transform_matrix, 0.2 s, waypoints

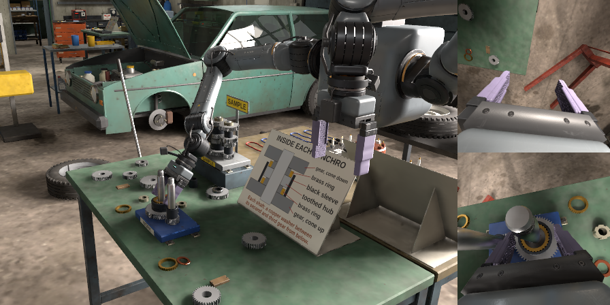R 527 -372 86, 64 -1 -76, -1 -100 0, 79. L 500 343 446, 0 0 -100, 0 100 0, 94. Base. Camera 1099 861 732, -53 -78 -34, -83 56 1
right matrix: 0.765 -0.011 0.644 0.527 -0.010 -1.000 -0.006 -0.372 0.644 -0.002 -0.765 0.086; gripper: 0.079
left matrix: -1.000 0.000 0.000 0.500 0.000 1.000 0.000 0.343 0.000 0.000 -1.000 0.446; gripper: 0.094
base: 0.000 0.000 0.000

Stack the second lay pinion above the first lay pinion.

right matrix: 0.761 -0.012 0.649 0.509 -0.008 -1.000 -0.009 -0.373 0.649 0.001 -0.761 0.101; gripper: 0.071
